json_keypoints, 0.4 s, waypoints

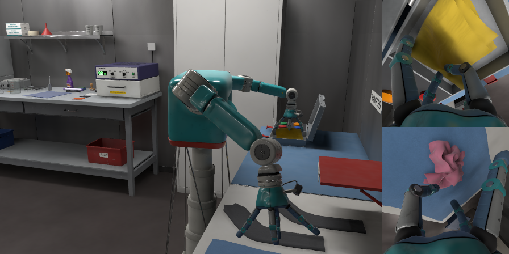R 302 -791 141, 15 -31 -94, -16 -95 28, 36, tips 0 -24 123, 95 0 110, 0 25 123, -94 0 111. L 456 566 71, 0 1 -100, -14 -99 -1, 1, tips 0 5 120, 75 0 122, 0 -9 121, -82 0 119. Base. Camera 232 -1601 628, -17 95 -25, 98 17 -1
{"right": {"points": [283.8, -754.2, 253.7, 306.7, -764.6, 133.1, 297.5, -817.1, 148.7], "thumb": [0.0, -24.4, 122.8], "index": [94.9, 0.0, 109.8], "middle": [0.0, 24.6, 123.3], "ring": [-93.6, 0.0, 110.9]}, "left": {"points": [455.8, 565.3, 190.6, 454.2, 555.9, 70.6, 457.1, 576.5, 70.7], "thumb": [0.0, 5.5, 120.0], "index": [75.1, 0.0, 121.8], "middle": [0.0, -8.7, 120.9], "ring": [-81.7, 0.0, 119.5]}, "base": [0.0, 0.0, 0.000]}

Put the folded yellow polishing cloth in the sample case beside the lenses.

{"right": {"points": [284.0, -753.3, 253.4, 306.8, -763.6, 132.8, 297.7, -816.4, 148.4], "thumb": [0.0, -24.6, 122.9], "index": [96.5, 0.0, 108.2], "middle": [0.0, 24.9, 123.4], "ring": [-96.1, 0.0, 108.6]}, "left": {"points": [457.6, 585.5, 178.6, 456.5, 575.5, 58.5, 459.6, 598.3, 58.8], "thumb": [0.0, 14.5, 122.0], "index": [89.1, 0.0, 113.8], "middle": [0.0, -12.7, 120.9], "ring": [-88.7, 0.0, 114.5]}, "base": [0.1, 0.0, -0.001]}
